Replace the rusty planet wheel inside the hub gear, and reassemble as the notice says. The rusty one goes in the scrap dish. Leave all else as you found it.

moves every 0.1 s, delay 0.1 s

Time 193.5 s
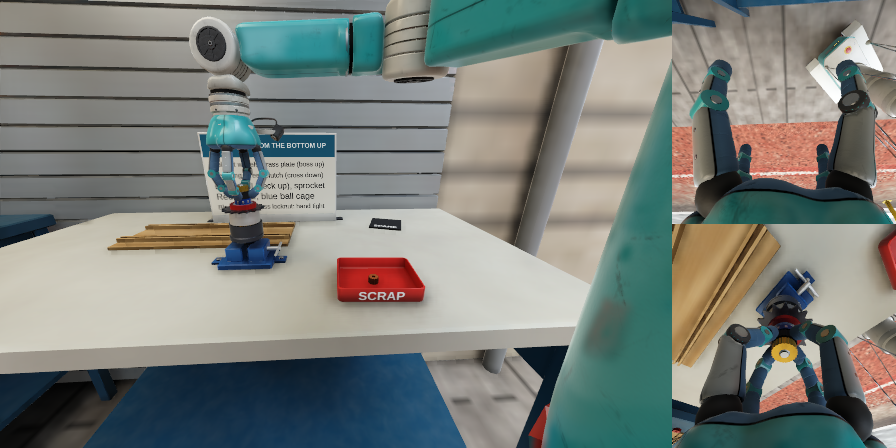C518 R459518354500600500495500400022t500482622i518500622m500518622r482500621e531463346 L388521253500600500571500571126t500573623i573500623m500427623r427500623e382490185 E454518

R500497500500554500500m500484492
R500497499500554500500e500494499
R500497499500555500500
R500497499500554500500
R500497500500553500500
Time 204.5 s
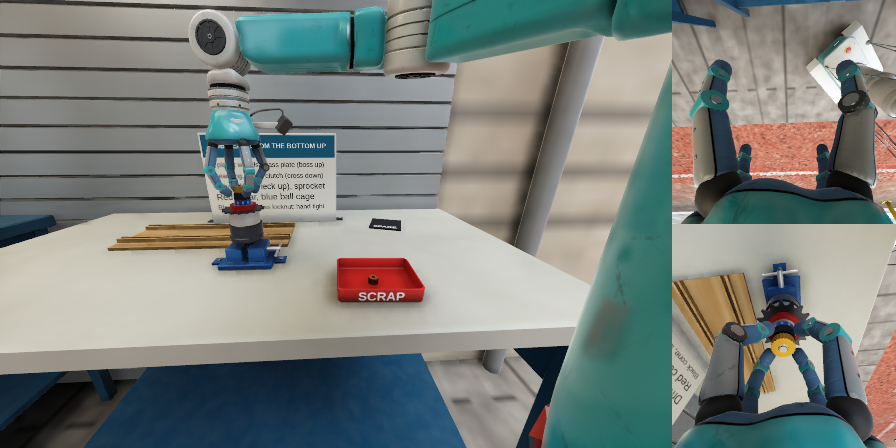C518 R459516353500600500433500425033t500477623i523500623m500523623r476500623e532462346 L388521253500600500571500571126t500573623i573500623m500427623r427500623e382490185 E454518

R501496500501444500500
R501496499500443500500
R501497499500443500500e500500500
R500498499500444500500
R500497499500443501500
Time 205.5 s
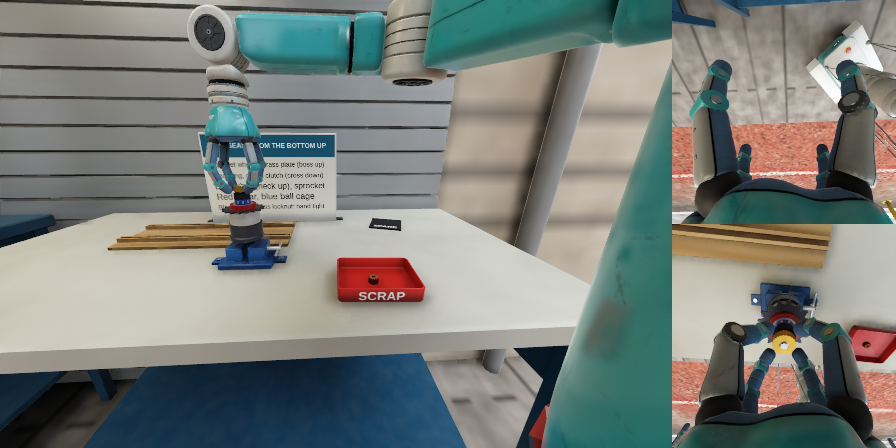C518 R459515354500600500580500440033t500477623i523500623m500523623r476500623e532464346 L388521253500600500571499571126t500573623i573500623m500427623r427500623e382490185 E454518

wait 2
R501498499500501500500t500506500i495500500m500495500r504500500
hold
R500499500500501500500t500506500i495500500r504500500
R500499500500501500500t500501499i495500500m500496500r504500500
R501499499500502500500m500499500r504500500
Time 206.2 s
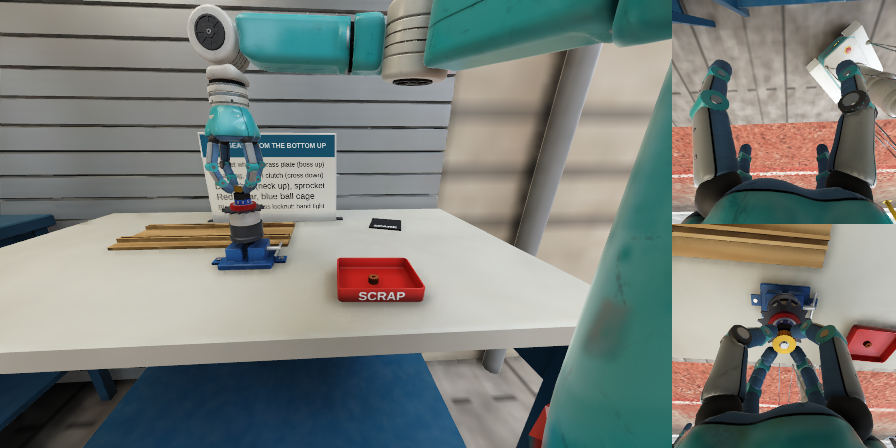C518 R459515354500600500579500439024t500482624i519500623m500519623r480500623e532464346 L388521253500600500571499571126t500573623i573500623m500427623r427500623e382490185 E454518

R501498499500505500500t500505498i495500498m500495498r504500499
R500499499500516500500t500510496i489500494m500488494r509500495e500495499
R500499499500529500500t500513495i485500492m500484492r514500493
R501498499500541500500t500509496i488500494m500487494r510500495
R501498499500550500500
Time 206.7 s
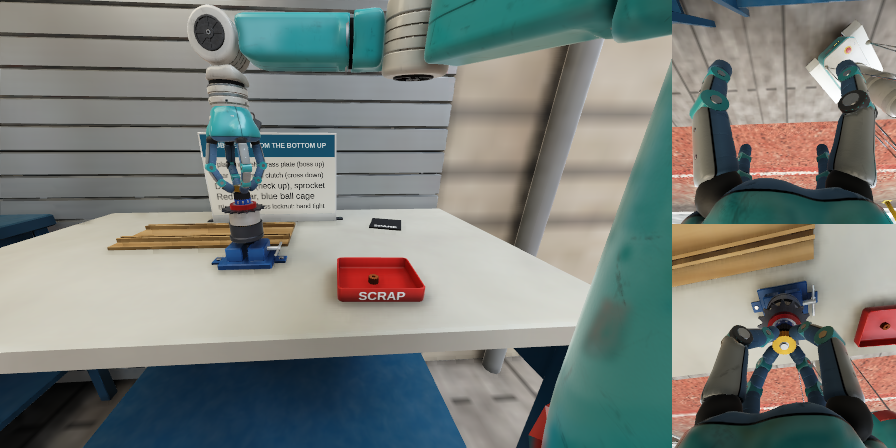C518 R459515354500600500557500418020t500484623i517500623m500517623r483500622e531463346 L388521253500600500571500571126t500573623i573500623m500427623r427500623e382490185 E454518

R501498499500554500500
R500498499500555500500e500496499
R500498499500555500500
R500498499500555500500
R500498499500555500500t500510495i487500493m500486493r511500494e500496499
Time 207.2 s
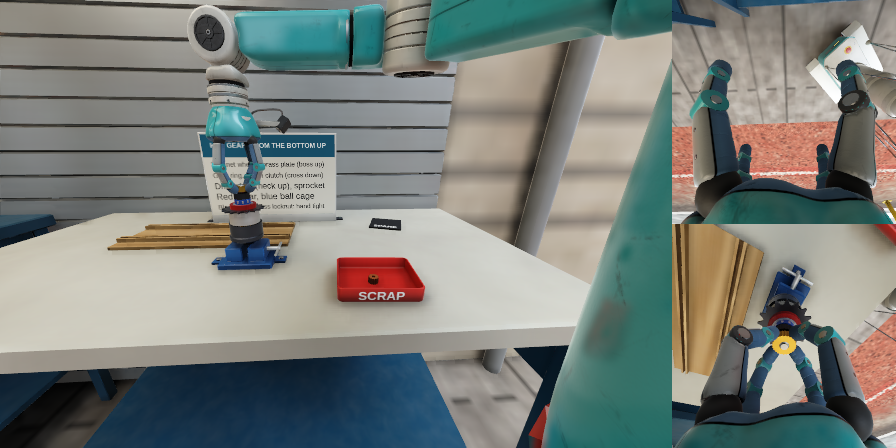C518 R459515354500600500462500407020t500484623i517500623m500517623r483500622e531462346 L388521253500600500571500571126t500573623i573500623m500427623r427500623e382490185 E454518

R500498499500555500500t500509496i487500494m500487494r510500495
R500498499500555500500t500510495i486500492m500485492r512500494
R500498499500555501500t500509496i488500494m500487494r510500495
R500498499500555501500t500510495i486500493m500485493r512500494e501494499
R500498499500554500500t500512494i484500492m500484492r513500493
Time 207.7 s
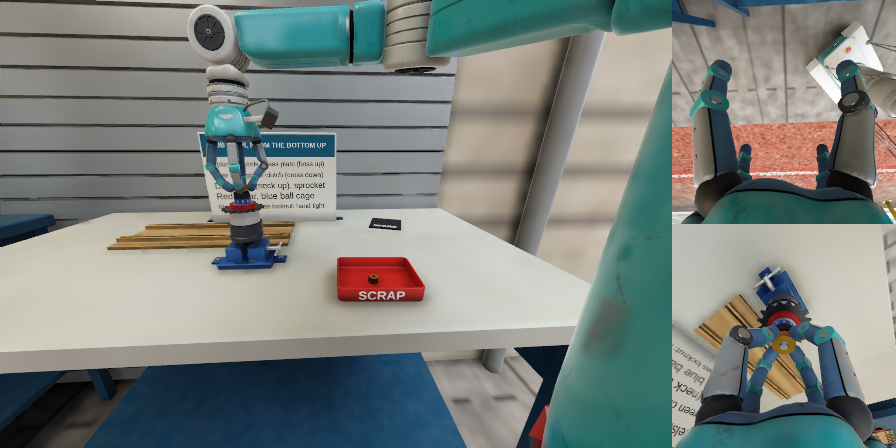C518 R459515354500600500401500483020t500484623i517500622m500517622r483500622e531460345 L388521253500600500571500571126t500573623i573500623m500427623r427500623e382490185 E454518

R500498499500555500500i484500491m500483491r514500493
R500498499500555500500t500508497i489500495m500488495r509500496
R500498500499555500500t500510496i487500494m500487494r511500495e500496499
R500498500500555500500t500508497i489500495m500488495r509500496
R500498499500555500500t500509496
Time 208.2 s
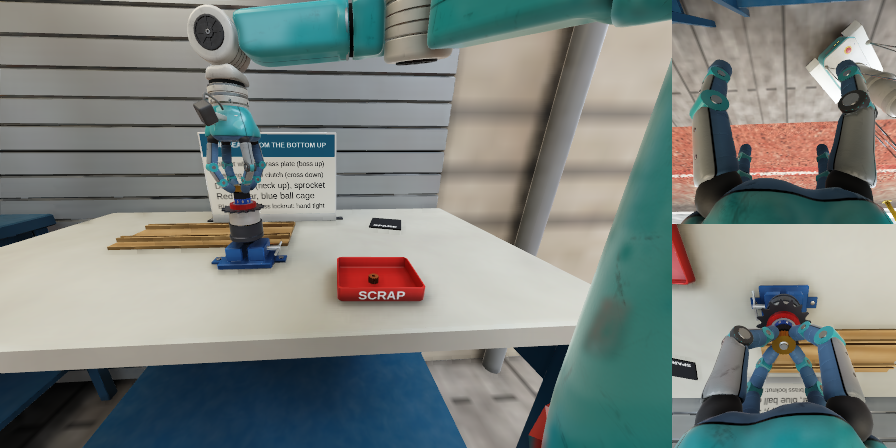C518 R459515354500600500433500574020t500483623i517500623m500517623r483500622e531458345 L388521253500600500571500571126t500573623i573500623m500427623r427500623e382490185 E454518

R500498499500555500500t500510495i487500494m500487494r511500495e500493498
R501498500500555500500t500509496i489500495m500488494r510500496
R501498500500554500500
R501498500500554500500
R501498499500555500500
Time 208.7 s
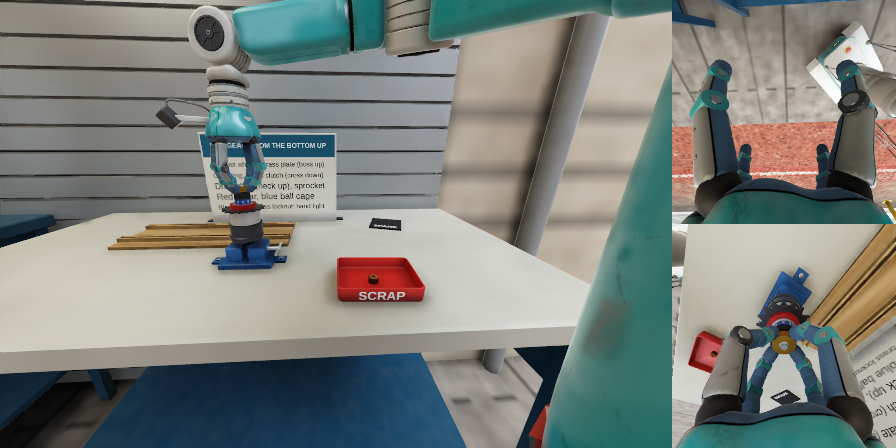C518 R459515354500600500527500596020t500484623i517500623m500517623r483500622e531456344 L388521253500600500571499571126t500573623i573500623m500427623r427500623e382490185 E454518

R501498499500555500500r510500495e499493498
R501498499500555500500
R501498499500554500500
R501498499500551500500
R501498499500533500500
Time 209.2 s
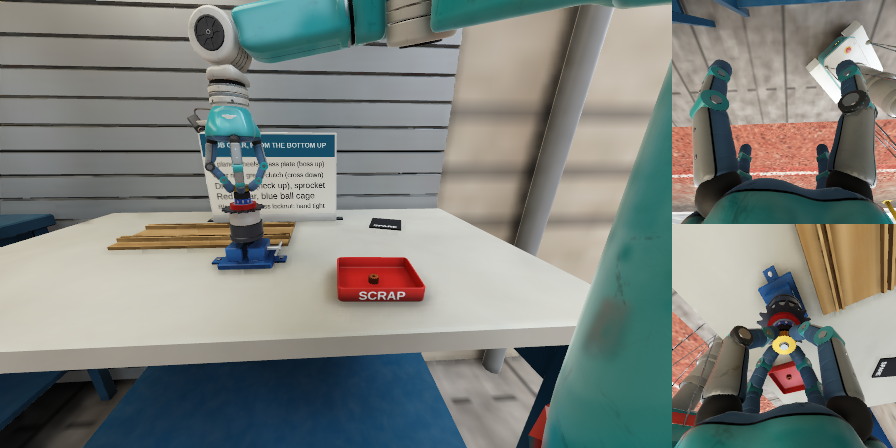C518 R459515354500600500596500529020t500484623i517500623m500517623r483500622e531453343 L388521253500600500571499571126t500573623i573500623m500427623r427500623e382490185 E454518

hold
hold
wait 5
Rt500504498i494500497m500494497r505500498
R501498498500499500500t500501500i499500500m500499500r501500500
R501498498500498500500t500498500i501500500m500501500r498500500
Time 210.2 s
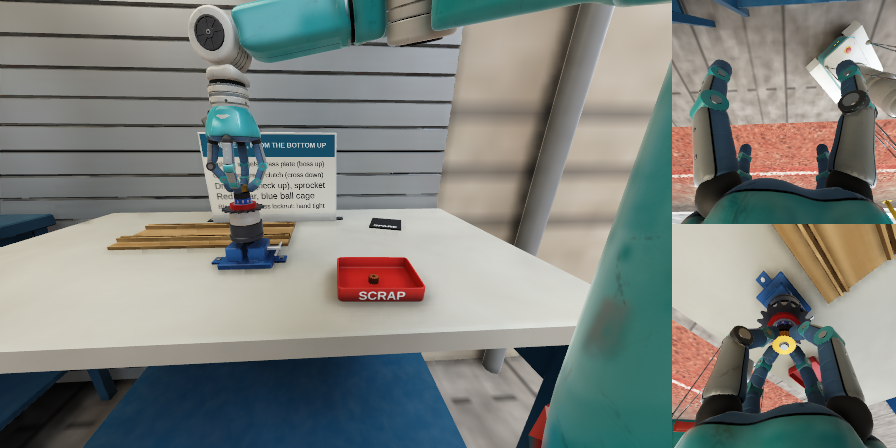C518 R459515354500600500599500510020t500483623i517500623m500518623r483500622e531452343 L388521253500600500571500571126t500573623i573500623m500427623r427500623e382490185 E454518

R501498499500493500500t500497500i502500500m500503500r497500500e499497499
R501499499500474500500t500496500i503500500m500504500r496500500
R501498499500455500500t500495500i504500500m500505500r495500501
R501499500500446500500i504500499m500503500r497500500
R501498500501444500500r498500500e501504501
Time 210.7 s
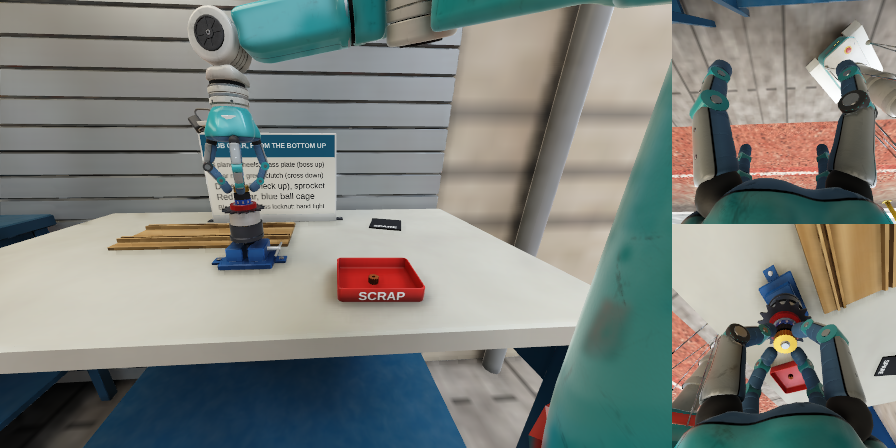C518 R459515353500600500589500545030t500479624i521500623m500522623r479500623e531453344 L388521253500600500571499571126t500573623i573500623m500427623r427500623e382490185 E454518

R501499499501444500500i501500500r499500500
R500498499500443501500
R501499500500443501500e501505502
R501499500500443500500
R501498499500444500500
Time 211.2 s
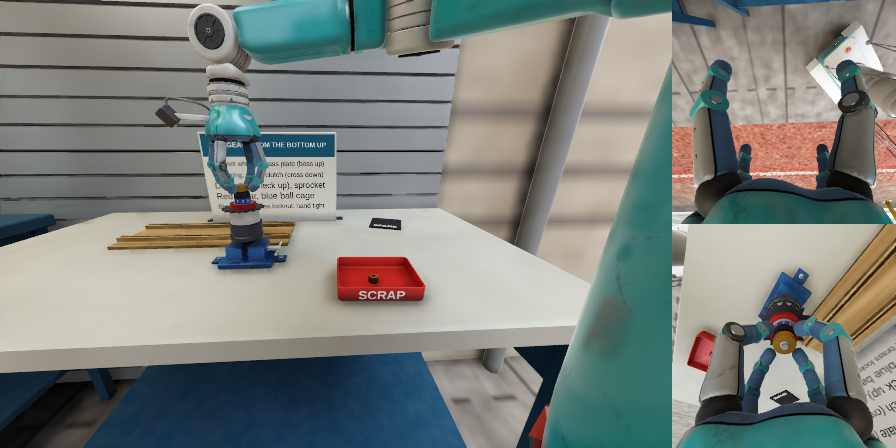C518 R459515353500600500506500600033t500476624i524500623m500523623r477500623e531456344 L388520253500600500571499571126t500573623i573500623m500427623r427500623e382490185 E454518

R500498499500444500500
R501499500501443500500e499503501
R501499499501443500500
R501498499500444501500
R501499499500443500500e500505501
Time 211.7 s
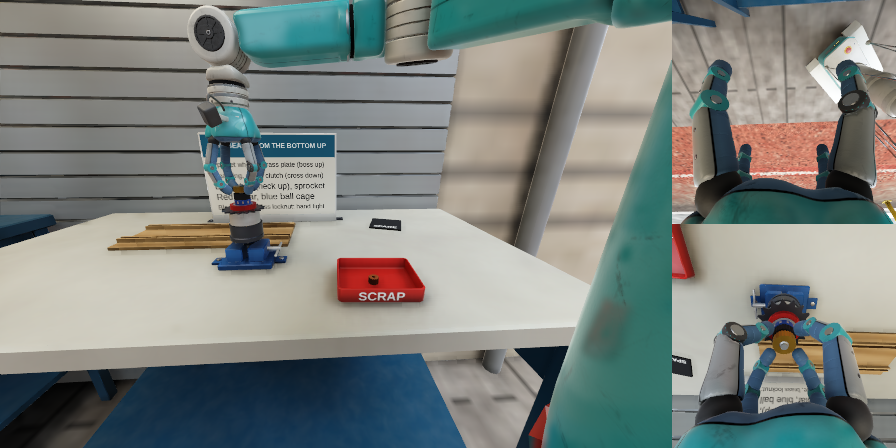C518 R459515353500600500417500555033t500476624i523500623m500523623r477500623e531459345 L388521253500600500571500571126t500573623i573500623m500427623r427500623e382490185 E454518

R501499500500443500500
R500498499500444500500e499503500
R501498499500444500500
R501498499501444501500
R500499500500443501500e500501500
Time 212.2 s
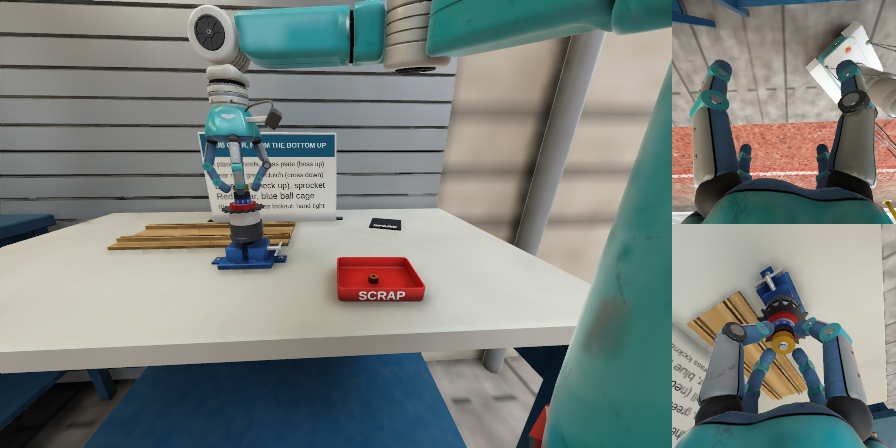C518 R459515353500600500410500456033t500476624i523500623m500523623r477500623e532461345 L388521253500600500571499571126t500573623i573500623m500427623r427500623e382490185 E454518

R501499500500443500500
R500498499501444500500
R501498499501443500500
R501499499500443500500
R501499499500444500500e500500500
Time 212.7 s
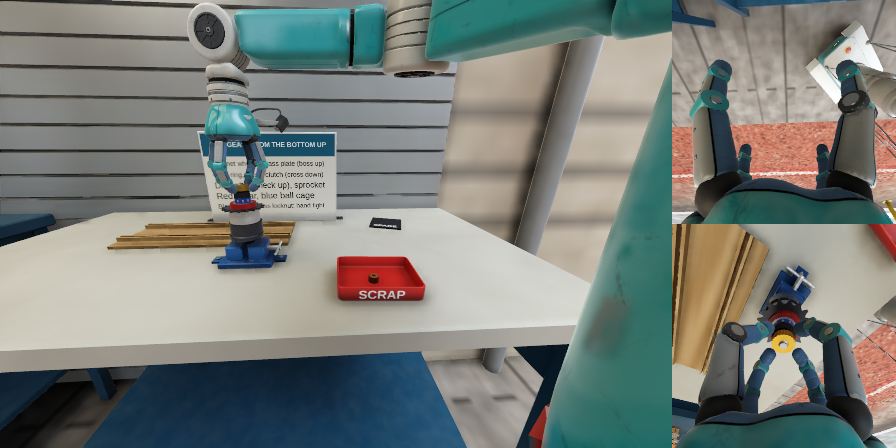C518 R459515353500600500494500400033t500476624i523500623m500523623r477500623e532462346 L388520253500600500571499571126t500573623i573500623m500427623r427500623e382490185 E454518

R501498499500444501500
R501498499500447501500
R501499500500467500500
R500499500500487500500
hold
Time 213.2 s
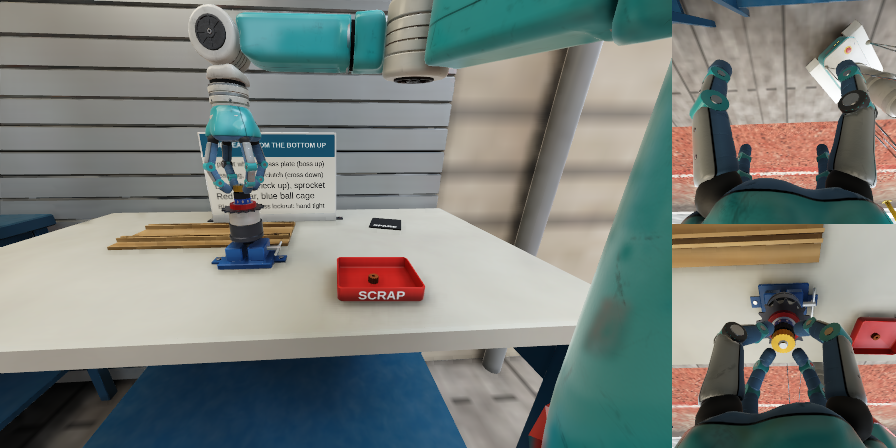C518 R459515353500600500574500433033t500476624i523500623m500523623r477500623e532464346 L388521253500600500571500571126t500573623i573500623m500427623r427500623e382490185 E454518

hold
Rt500505499i496500500m500496500r503500500
Rt500506499i495500500m500495500r504500500
R501498500500501500500t500506500i495500500
R501498500500502500500t500504500i495500500m500495500r504500500
R501498499501503500500t500501500i498500500m500498500r502500500
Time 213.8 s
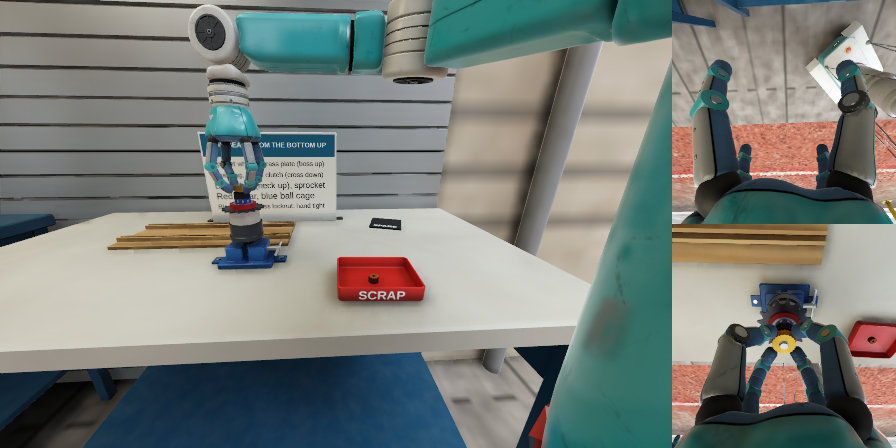C518 R459515354500600500576500435025t500481623i520500623m500519623r480500623e532464346 L388521253500600500571499571126t500573623i573500623m500427623r427500623e382490185 E454518

R501498499501505500500t500505498i493500497m500493497r506500498
R501499499500516500500t500509495i486500493m500487493r512500494
R501499499499529500500t500513493i482500490m500483490r516500491
R501498499500541500500m500484491e500495499
R501498499500549500500i484500492m500485492r515500493
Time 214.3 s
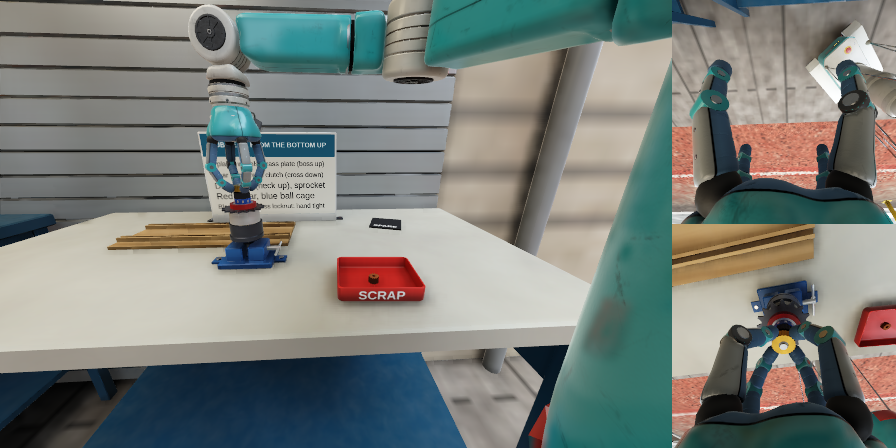C518 R459515354500600500557500418020t500483623i517500622m500517622r483500622e532464346 L388521253500600500571499571126t500573623i573500623m500427623r427500623e382490185 E454518

R501497499500553500500i485500492
R501497499500554500500
R501498499500554500500e499497500
R501498499500554500500
R501498499500554500500e499495499
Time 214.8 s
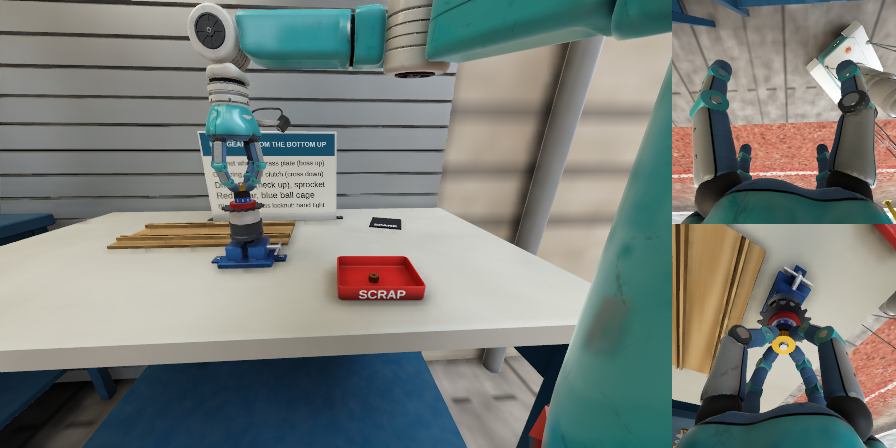C518 R459515353500600500467500406020t500483622i517500622m500517622r483500622e532462346 L388521253500600500571500571126t500573623i573500623m500427623r427500623e382490185 E454518

R501498499499554500500
R501497500499554500500
R501497500500554500500t500509495i488500494m500487494r512500494e499495499
R501498499500554500500
R501498499500554500500t500510495i486499493m500485493r514499493
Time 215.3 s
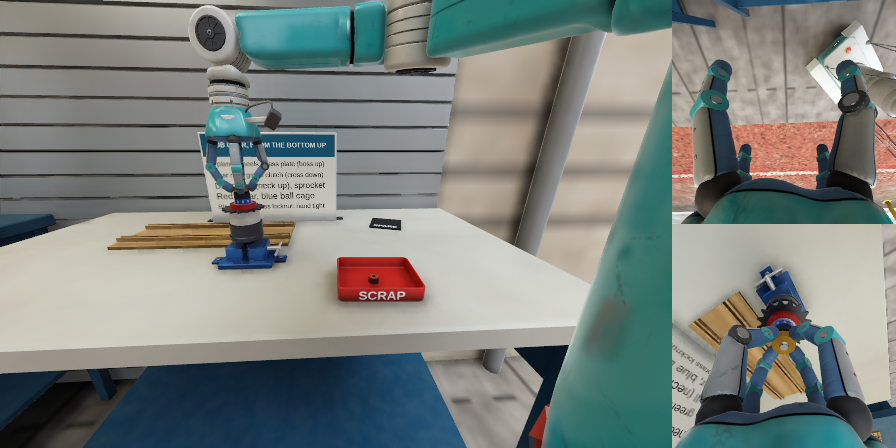C518 R459515353500600500403500477020t500483622i517500622m500517622r483500622e532460345 L388521253500600500571499571126t500573623i573500623m500427623r427500623e382490185 E454518

R501498499500554500500
R501498499500554500500e499495499
R501498499499554500500
R501498499499554500500
R501498499500554500500e499493498
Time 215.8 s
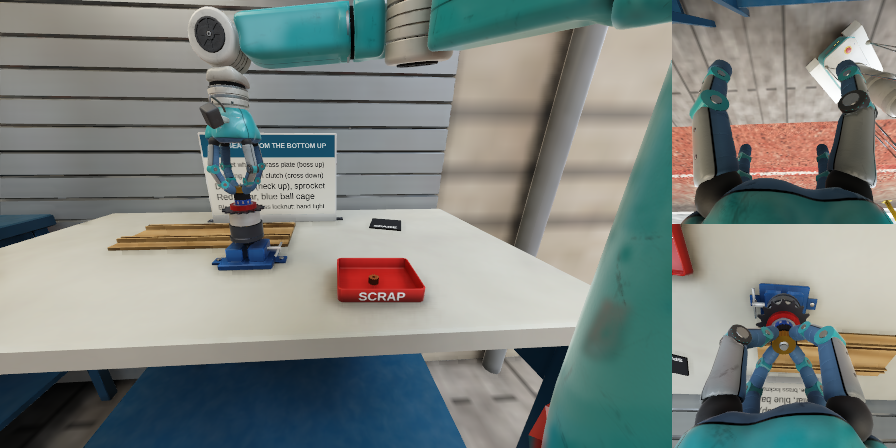C518 R459516354500600500428500569020t500483622i517500622m500517622r483500622e532459345 L388521253500600500571500571126t500573623i573500623m500427623r427500623e382490185 E454518

R501498499500555500500
R501498499500554500500
R501498499500554500500
R501498499500554500500
R501498499500554500500e499494498
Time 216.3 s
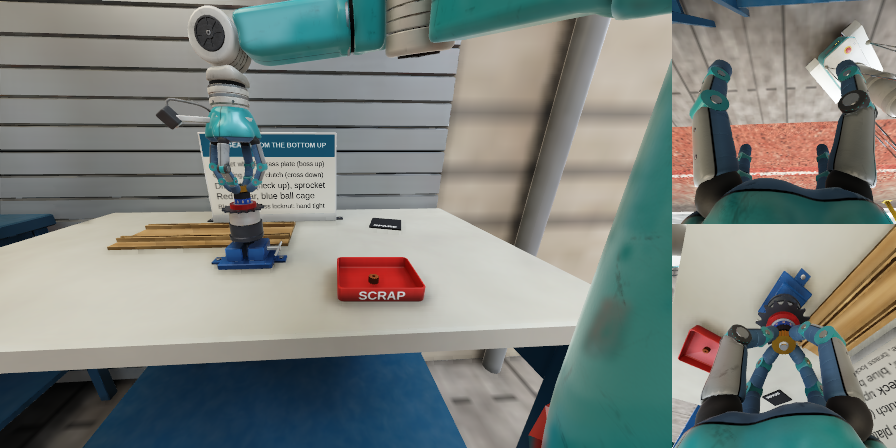C518 R459515354500600500509500600020t500483622i517500622m500517622r483500622e531456344 L388521253500600500571499571126t500573623i573500623m500427623r427500623e382490185 E454518

R501498499500554500500
R501498499500554500500
R501498499499554500500e499494498
R501498499500551500500
R501498499500532500500
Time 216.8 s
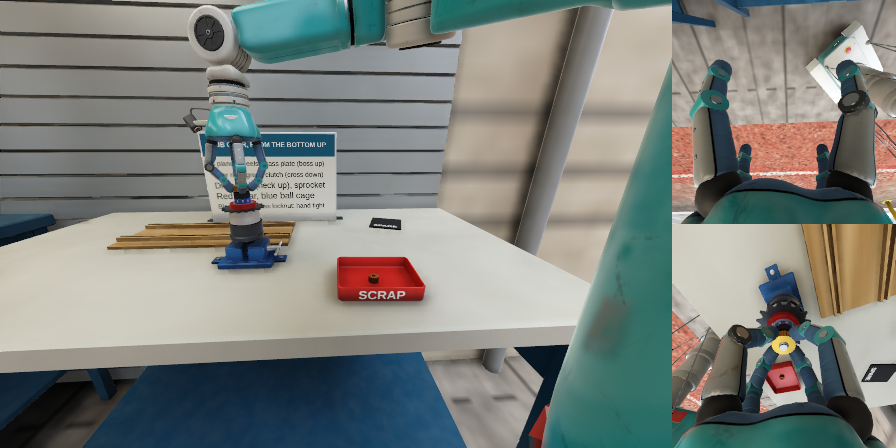C518 R459515354500600500593500537020t500483622i517500622m500517622r483500622e531453343 L388520253500600500571500571126t500573623i573500623m500427623r427500623e382490185 E454518

hold
R501498499500502500500t500511494i485499492m500485492r515499492
hold
Ri485499492r515499492
Rt500508496i488499494m500488494r511499494
Rt500503499i496500499m500496499r504500499
R500498499500499500500t500499500i501500500m500501500r499500500
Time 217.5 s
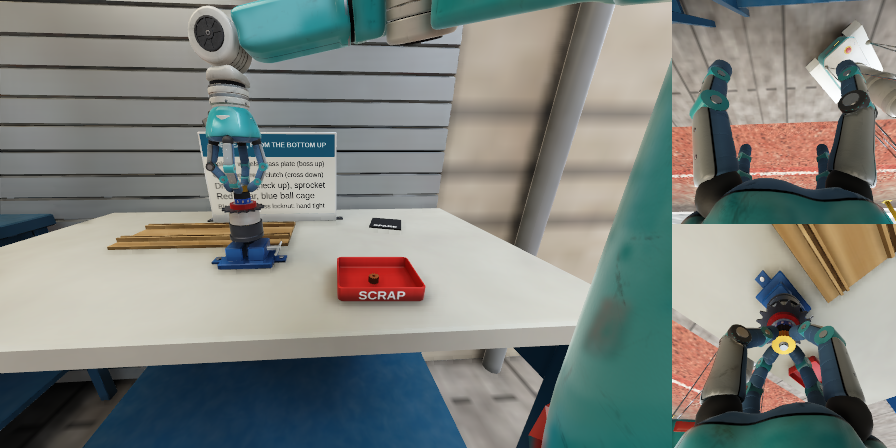C518 R459515354500600500600500510020t500483622i517500622m500517622r483500622e531452343 L388521253500600500571500571126t500573623i573500623m500427623r427500623e382490185 E454518

R500498499500497500500t500498500i502500500m500502500r498500500
R501498499500493501500t500497500i503500500m500503500r497500500
R501498499500475501500t500497500
R501498499501455500500
R501499500501445500500i502500500m500502500r498500500e499503501
